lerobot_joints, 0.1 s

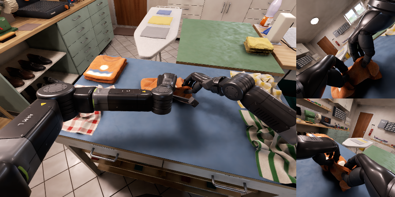R joints 57 41 -59 97 60 -42 33, 565 -85 950, 10 45 -89, 90 34 28, 3, tips 16 41 122, 21 59 125, 4 60 124, -13 57 122, -28 58 110. L joints 73 19 -89 100 4 -76 87, 571 -18 948, 50 -5 -86, -86 8 -50, 0, tips 14 -42 123, 21 -56 125, 5 -57 126, -13 -52 122, -28 -54 109. Torso joints 306. Base. Head 9 46. Camera 88 11 1397, 67 11 -74, 15 -99 -1
{"right_j1.pos": 57.3, "right_j2.pos": 41.2, "right_j3.pos": -58.7, "right_j4.pos": 97.2, "right_j5.pos": 59.7, "right_j6.pos": -42.4, "right_j7.pos": 32.8, "right_grip.pos": 3, "right_thumb_x.pos": 16.3, "right_thumb_y.pos": 41.5, "right_thumb_z.pos": 121.9, "right_index_x.pos": 21.0, "right_index_y.pos": 59.1, "right_index_z.pos": 124.6, "right_middle_x.pos": 3.8, "right_middle_y.pos": 60.4, "right_middle_z.pos": 124.0, "right_ring_x.pos": -12.9, "right_ring_y.pos": 56.6, "right_ring_z.pos": 121.8, "right_little_x.pos": -27.9, "right_little_y.pos": 58.1, "right_little_z.pos": 109.6, "left_j1.pos": 72.7, "left_j2.pos": 19.3, "left_j3.pos": -89.2, "left_j4.pos": 100.1, "left_j5.pos": 4.3, "left_j6.pos": -75.6, "left_j7.pos": 86.6, "left_grip.pos": 0, "left_thumb_x.pos": 14.3, "left_thumb_y.pos": -41.6, "left_thumb_z.pos": 122.9, "left_index_x.pos": 21.2, "left_index_y.pos": -56.2, "left_index_z.pos": 125.1, "left_middle_x.pos": 4.5, "left_middle_y.pos": -56.9, "left_middle_z.pos": 125.5, "left_ring_x.pos": -12.9, "left_ring_y.pos": -51.5, "left_ring_z.pos": 122.0, "left_little_x.pos": -27.6, "left_little_y.pos": -53.5, "left_little_z.pos": 109.4, "t1.pos": 306.4, "forward.pos": 0.0, "left.pos": 0.0, "turn_left.pos": 0.0, "pan.pos": 8.6, "tilt.pos": 45.7}

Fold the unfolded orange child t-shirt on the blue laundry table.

{"right_j1.pos": 56.2, "right_j2.pos": 42.5, "right_j3.pos": -59.3, "right_j4.pos": 99.0, "right_j5.pos": 58.7, "right_j6.pos": -41.6, "right_j7.pos": 33.4, "right_grip.pos": 0, "right_thumb_x.pos": 16.3, "right_thumb_y.pos": 47.2, "right_thumb_z.pos": 119.8, "right_index_x.pos": 20.2, "right_index_y.pos": 54.6, "right_index_z.pos": 123.2, "right_middle_x.pos": 3.8, "right_middle_y.pos": 59.0, "right_middle_z.pos": 123.4, "right_ring_x.pos": -12.8, "right_ring_y.pos": 56.6, "right_ring_z.pos": 121.7, "right_little_x.pos": -27.8, "right_little_y.pos": 58.9, "right_little_z.pos": 109.6, "left_j1.pos": 71.7, "left_j2.pos": 19.2, "left_j3.pos": -89.8, "left_j4.pos": 101.1, "left_j5.pos": 3.2, "left_j6.pos": -76.2, "left_j7.pos": 87.1, "left_grip.pos": 1, "left_thumb_x.pos": 16.7, "left_thumb_y.pos": -50.8, "left_thumb_z.pos": 119.6, "left_index_x.pos": 20.7, "left_index_y.pos": -49.4, "left_index_z.pos": 122.7, "left_middle_x.pos": 4.6, "left_middle_y.pos": -53.2, "left_middle_z.pos": 123.6, "left_ring_x.pos": -12.8, "left_ring_y.pos": -52.1, "left_ring_z.pos": 121.9, "left_little_x.pos": -27.6, "left_little_y.pos": -53.5, "left_little_z.pos": 109.4, "t1.pos": 306.2, "forward.pos": 0.0, "left.pos": 0.0, "turn_left.pos": 0.0, "pan.pos": 8.5, "tilt.pos": 45.7}
